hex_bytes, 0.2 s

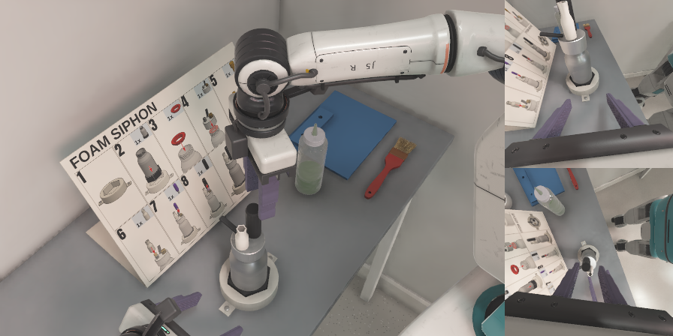R 7 634 455, 0 100 -1, 35 0 -94, 46. L -72 845 353, 47 69 55, 76 0 -65, 86. Base. Camera 909, -1 78 63, 100 1 0

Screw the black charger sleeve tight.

90C8C97428037FD80554080080080080080080054F800800800
